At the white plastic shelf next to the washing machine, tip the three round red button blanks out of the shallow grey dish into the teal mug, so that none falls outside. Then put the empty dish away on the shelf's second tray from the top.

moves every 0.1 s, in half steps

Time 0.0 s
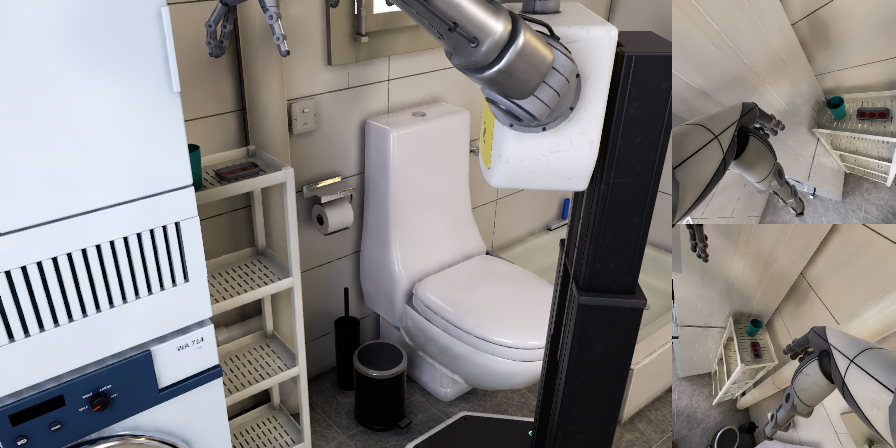C527 R512542601500600500402500518104t509490633i525612635m507613635r489613631e599510655 L460552526500600500598500482104t509510633i525388635m506387635r489387631e493498431

R503498497 L503498497
R503502497 L503502497
R503512497e499512498 L503512497e498516501
R503528497e499528498 L501528497e498532501
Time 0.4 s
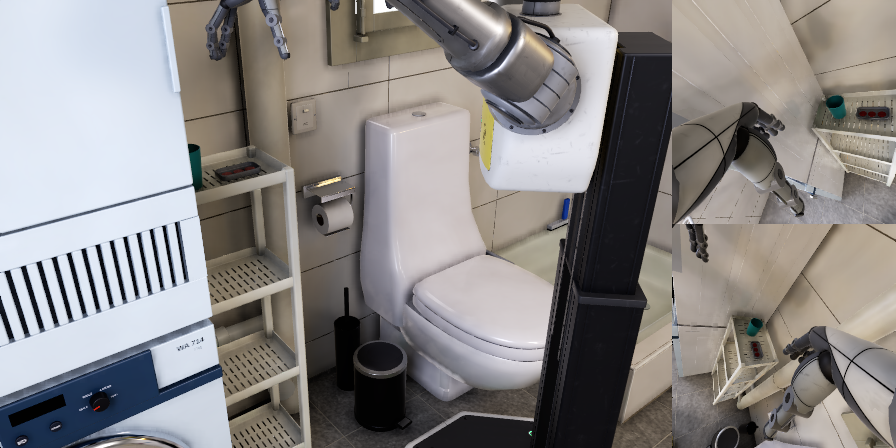C527 R513544601500600500402500518104t509490633i525612635m507613635r489613631e599511656 L460555526500600500598500482104t509510633i525388635m506387635r489387631e493499431

R501540497e497540499 L501542497e498546501
R501550497e498544501 L501552497e494550502
R501550497e498544501 L503552497e494550501
R503546497e500542500 L503546497e496546502
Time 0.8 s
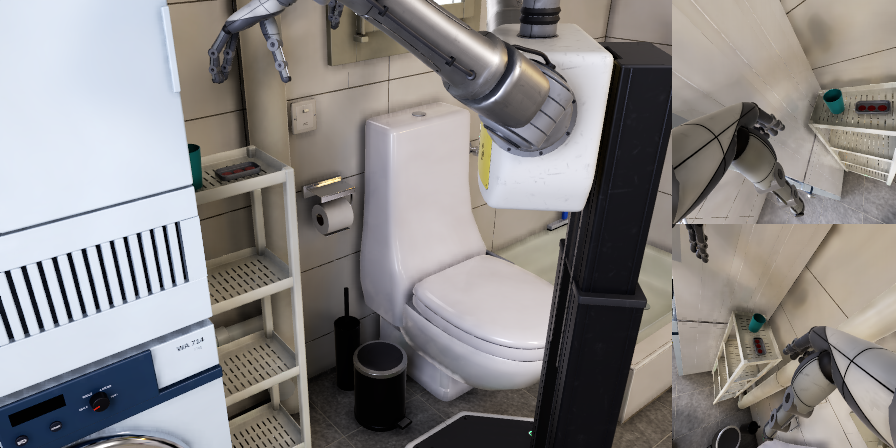C527 R512554601500600500402500518104t509490633i525612635m507613635r489613631e599520656 L460565526500600500598500482104t509510633i525388635m506387635r489387631e492508431

R503540497e499540498 L503540497e498544501
R505540496e499540498 L503540497e498544501
R503540497e499540498 L503540497e498544501
R501542497e499540498 L501540497e498544501
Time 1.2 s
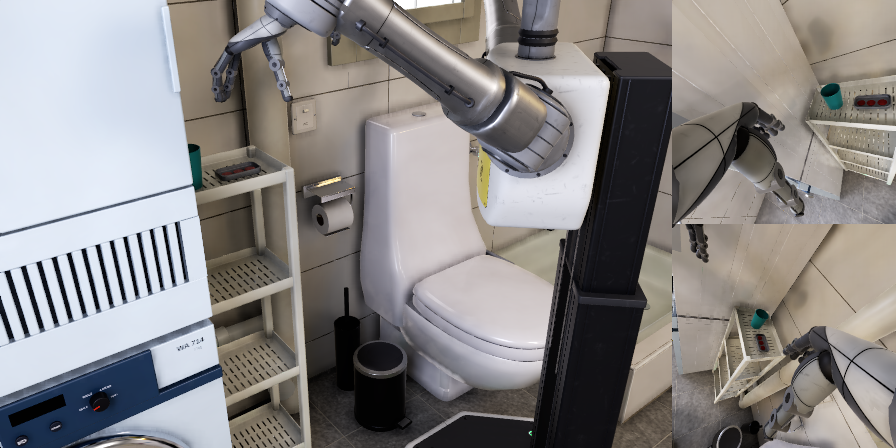C527 R513563601500600500402500518104t509490633i525612635m507613635r489613631e599529656 L460574526500600500598500482104t509510633i525388635m506387635r489387631e492517431

R501542497e497542499 L501542497e498544501
R503538497e497540499 L501540497e498544501
R503538497e499540498 L503538497e498544501
R503534497e498538496 L503534497e501542502
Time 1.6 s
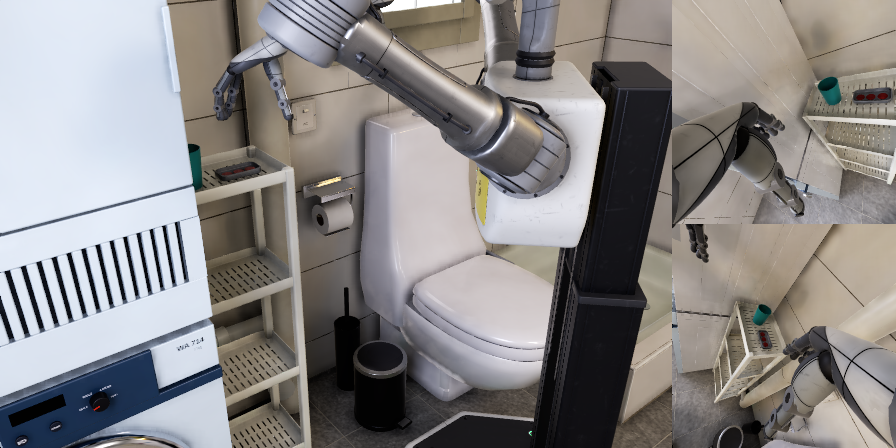C527 R512572601500600500402500518104t509490633i525612635m507613635r489613631e599538656 L460582526500600500598500482104t509510633i525388635m506387635r489387631e492526431

R503526497e498534496 L503526497e503536501
hold
hold
L504498498
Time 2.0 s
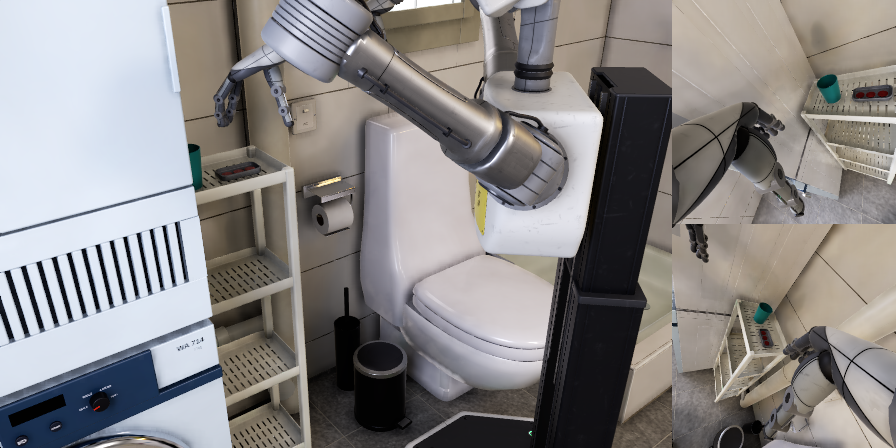C527 R513574601500600500402500518104t509490633i525612635m507613635r489613631e599543655 L460585526500600500598500482104t509510633i525388635m506387635r489387631e493530431

hold
hold
L496506521502510499500t500499500i500501500m500501500r500501500
L495514548502520499500t501495501i500505501m500505500r500505500
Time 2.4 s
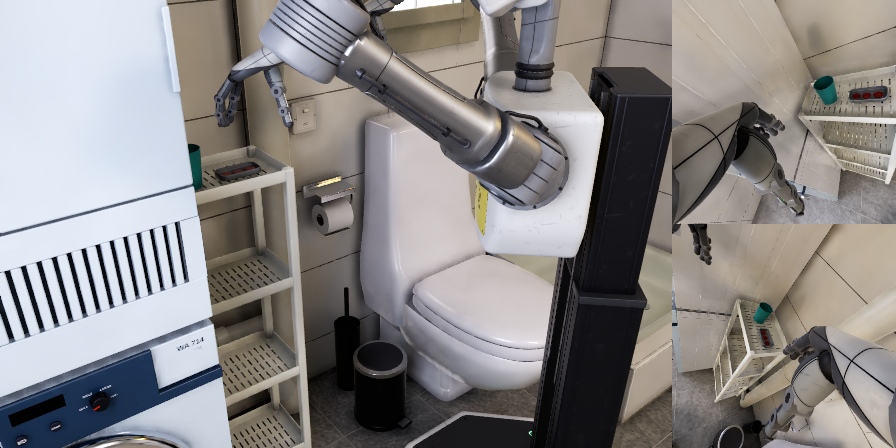C527 R513574600500600500402500518104t509490633i525612635m507613635r489613631e599543655 L459586529500600500597500477104t509509633i525389635m506388635r489387631e492531432

L490520572502528499500t501494501i500508501m500508500r500508500
L485522587504532498500t501494500i500506500m500505500r500505500
R502500499 L480524596506534498500m500505500r500505500e464530563
L479522598506534498500t501497500i500503500m500505500r500505500
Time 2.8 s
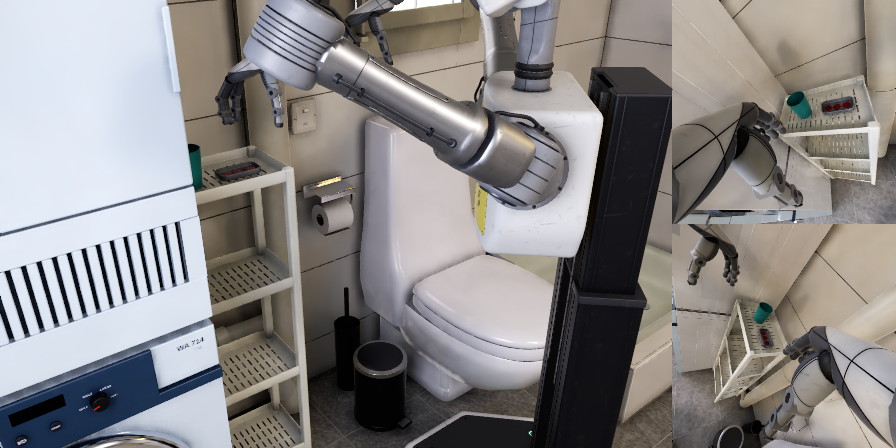C527 R512575601500600500402500518104t509490633i525612635m507613635r489613631e599543655 L456590548503600501590498456090t510502634i525396635m506396635r489395631e485535443

L479522598506534499500t500497500i500502500m500502500r500504500
L479522598506532499500t500488501i500507501m500503500
L476524597506532499500t500498500i500501500m500501500
L476524597506532499500t500495500i500502500m500503500e480540580
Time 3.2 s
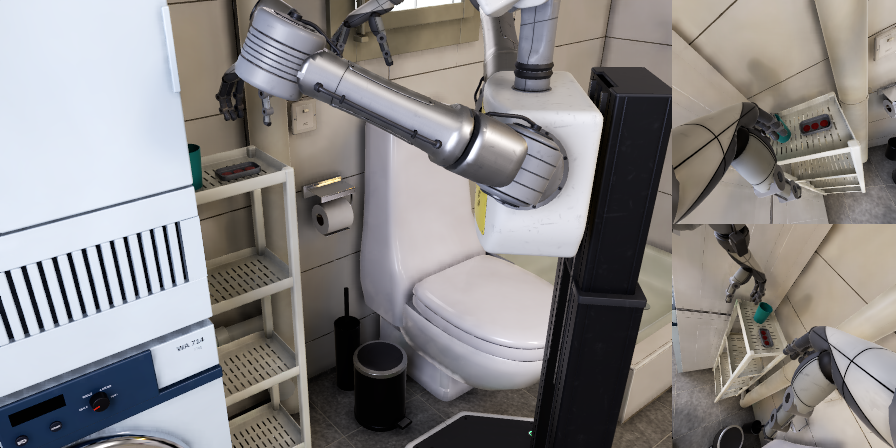C527 R513575601500600500402500518104t509490633i525612635m507613635r489613631e599543655 L451595569505600503577498436080t511495634i525400636m506399635r489398631e479543459

L476530597506532499500t499505499i500498499m500499500
L477536595504530500500m500499500
L477548588504526500500m500499500
L478560581504520500500t500501500
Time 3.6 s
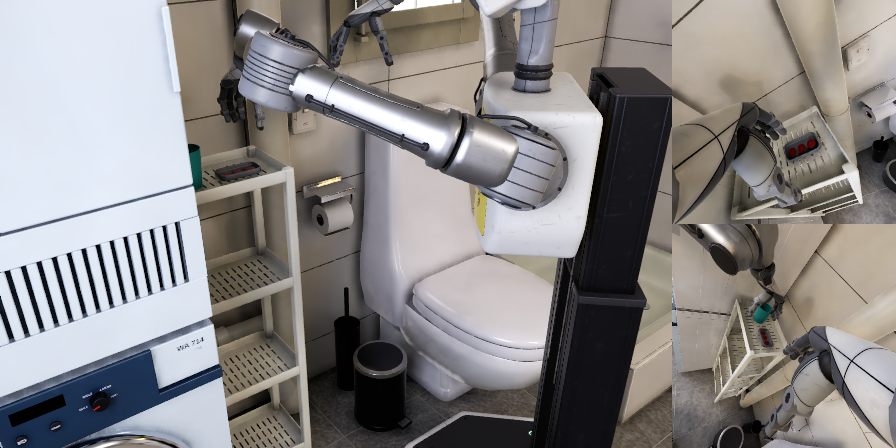C527 R513575601500600500402500518104t509490633i525612635m507613635r489613631e599543655 L446604588507600503563498422084t510499634i525399635m506399635r489398631e476552476

L480572570504516500500
L483578562504512500500e498562566
L486580549503508501500e501558558
L490578541503506501500e502558551
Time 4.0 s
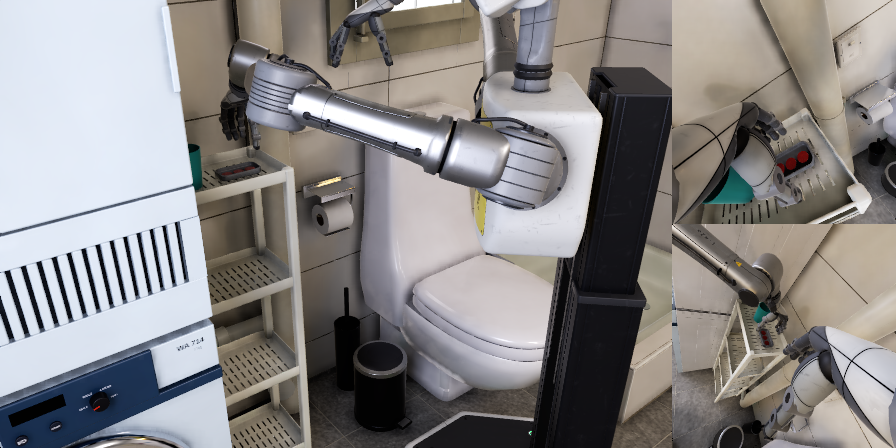C527 R512575601500600500402500518104t509490633i525612635m507613635r489613631e599543655 L443620601508600504556499417084t511499634i525399635m506399635r489398631e476565490

L491566530503504503500e500554541
L492550523e504540529
L496528511
hold
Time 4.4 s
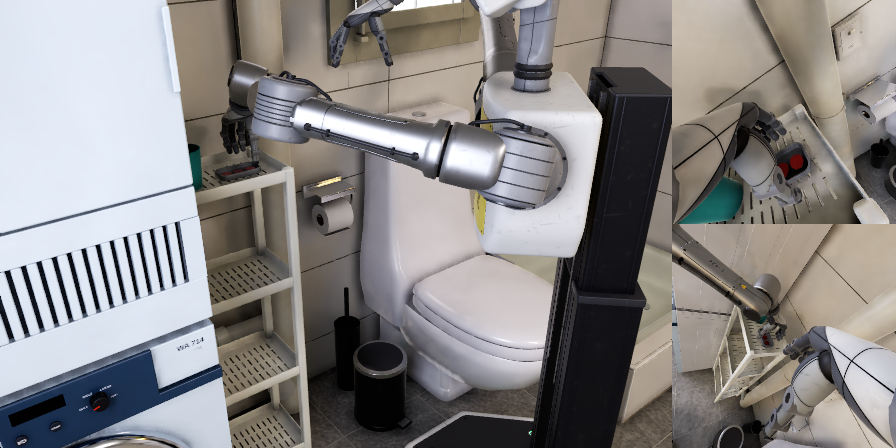C527 R512575601500600500402500518104t509490633i525612635m507613635r489613631e599543655 L441629605507600505555500416084t511499634i525399635m506399635r489398631e476572496

hold
hold
hold
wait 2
L504496494
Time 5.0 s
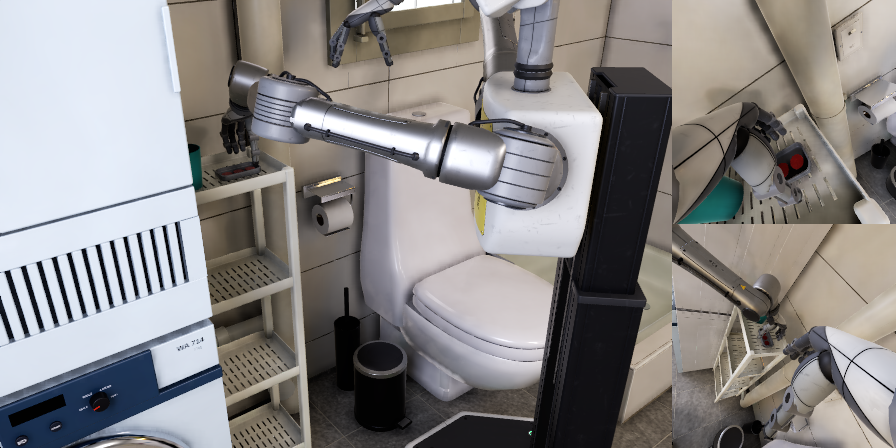C527 R512575601500600500402500518104t509490633i525612635m507613635r489613631e599543655 L441629605507600505555500416084t511499634i525399635m506399635r489398631e476572495

hold
hold
hold
hold
Lm500512500r500501500
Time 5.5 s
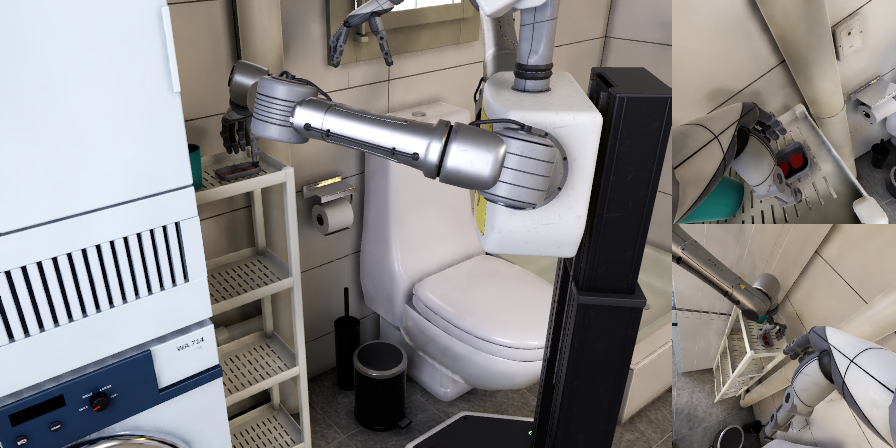C527 R512575601500600500402500518104t509490633i525612635m507613635r489613631e599543655 L441629605507600505555500416084t511499634i525399635m506399635r489398631e476572495

Lm501509501
Lm501511500
Lm500513498
Lm500513497
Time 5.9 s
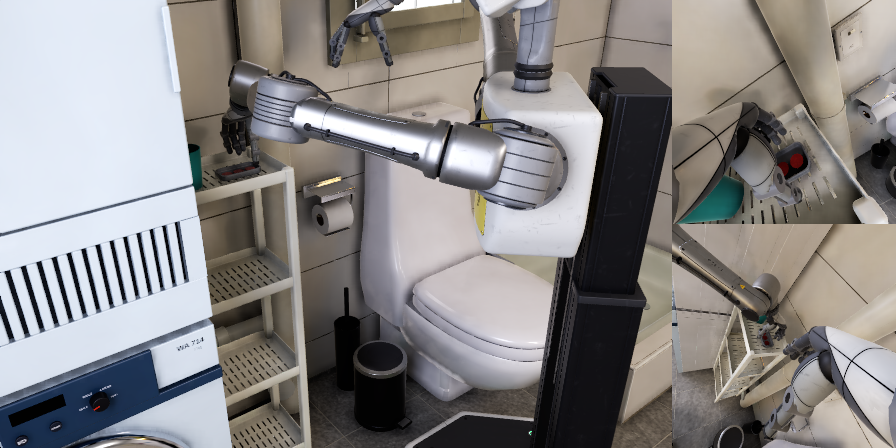C527 R513575601500600500402500518104t509490633i525612635m507613635r489613631e599543655 L441629605507600505555500416077t511499634i525399635m507413635r489399631e476572495

Lm500512497
Lm500512496
Lm499511496
Lm499510497
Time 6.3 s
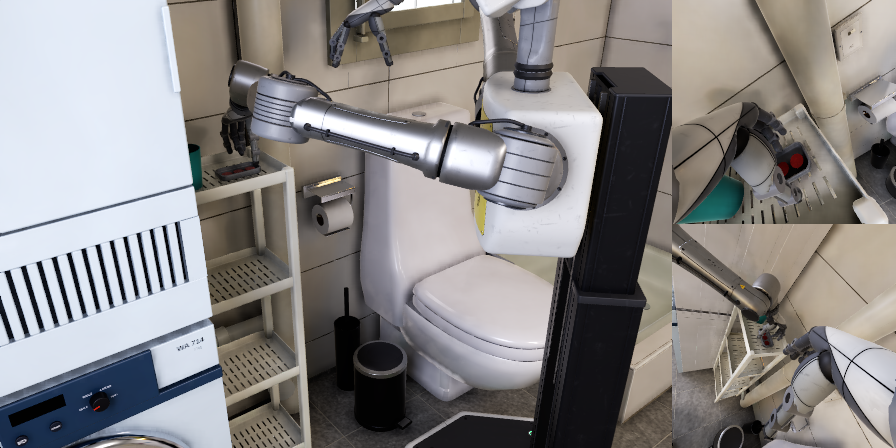C527 R512575601500600500402500518104t509490633i525612635m507613635r489613631e599543655 L441629605507600505555500416068t511499634i525399635m507429630r489399631e476572495

Lm499509497
Lm500509498
Lm500509497
Lm500508497
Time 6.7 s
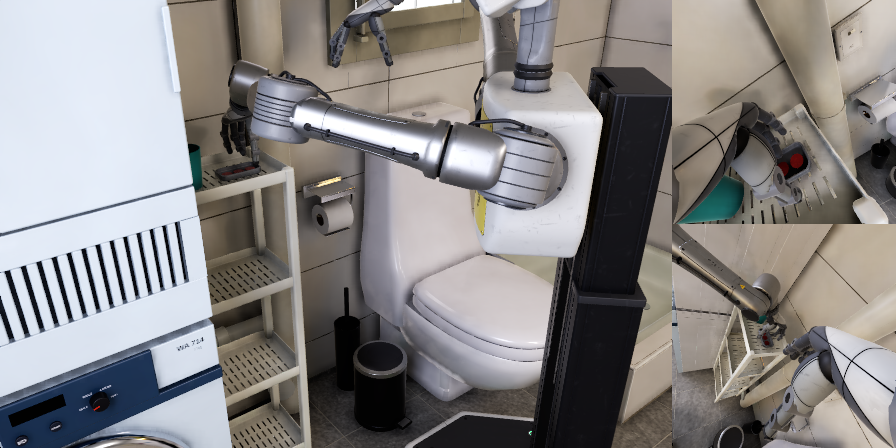C527 R513575601500600500402500518104t509490633i525612635m507613635r489613631e599543655 L441629605507600505555500416063t511499634i525399635m506441627r489399631e476572495

L501502497m499508497
L500506500m499508497
L498510501m500508496
L498510501m500507497
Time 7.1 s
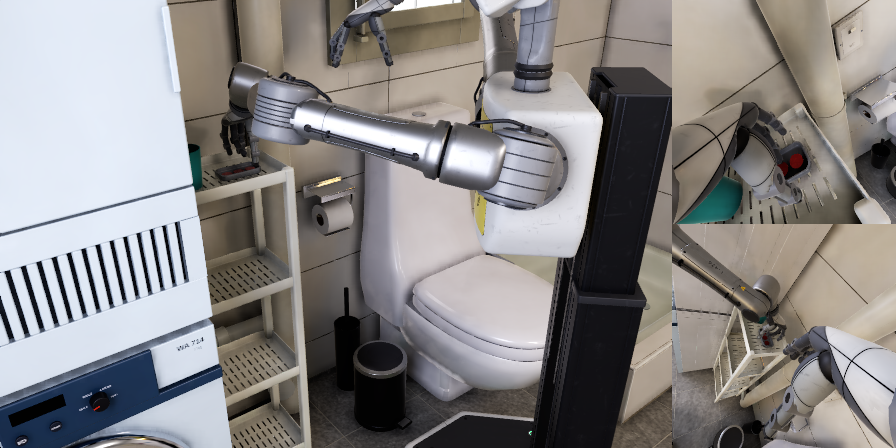C527 R513575601500600500402500518104t509490633i525612635m507613635r489613631e599543655 L441630605507600505555500416058t511499634i525399635m506451623r489399631e476573496

L500510500
L500508500
L500508500
L502510499
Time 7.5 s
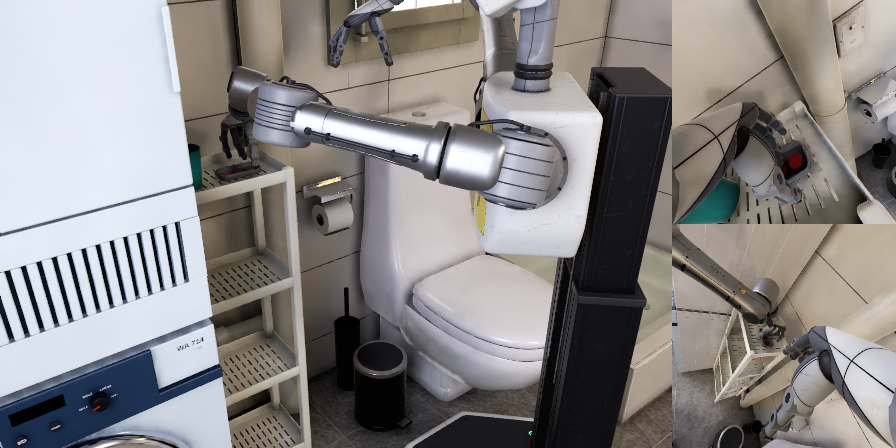C527 R513575601500600500402500518104t509490633i525612635m507613635r489613631e599543655 L440633606507600505555500416055t511499634i525399635m505455621r489399631e476575496

L503510497
L503510497
L501508497
L501510497
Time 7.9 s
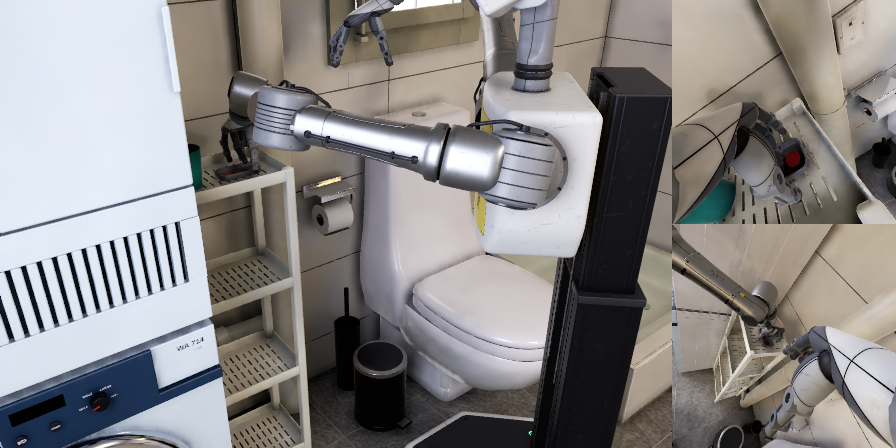C527 R512575601500600500402500518104t509490633i525612635m507613635r489613631e599543655 L440635606507600505555500416055t511499634i525399635m505455621r489399631e476577496

L503510497
L503510497
L503510497
L501510497
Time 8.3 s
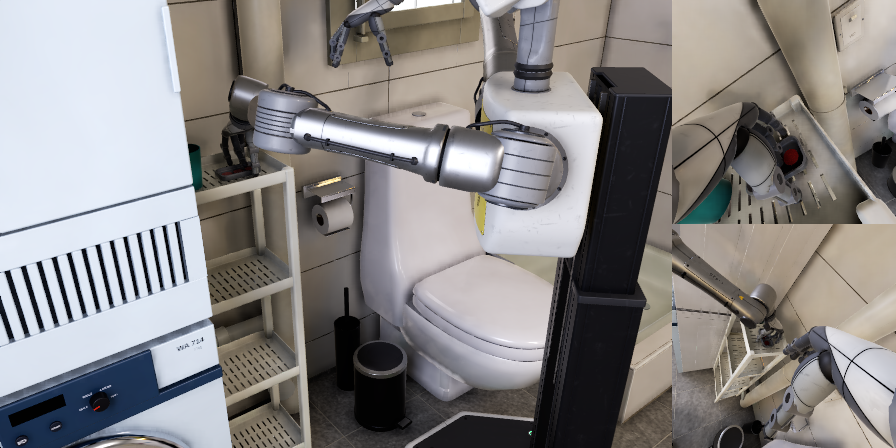C527 R513575601500600500402500518104t509490633i525612635m507613635r489613631e599543655 L440638606507600505555500416055t511499634i525399635m505455621r489399631e476578496

L503510497
L503510497
L503510497
L503498497
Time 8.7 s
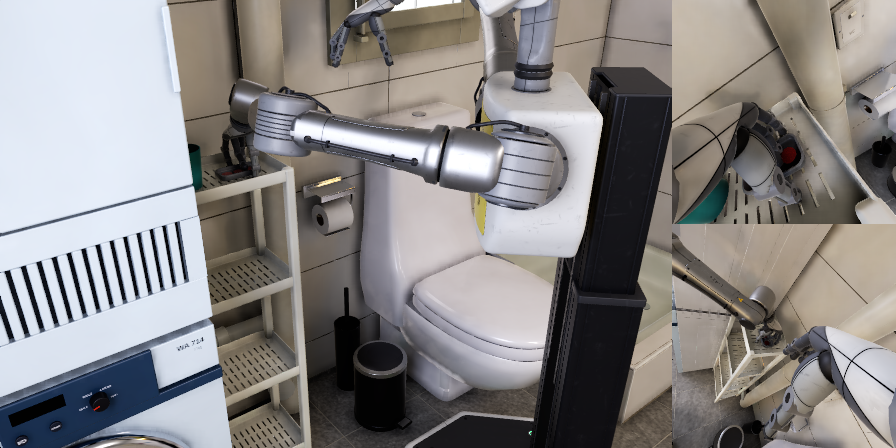C527 R513574601500600500402500518104t509490633i525612635m507613635r489613631e599542655 L440639606507600505555500416055t511499634i525399635m505455621r489399631e476579497

Lt500499500
hold
hold
hold
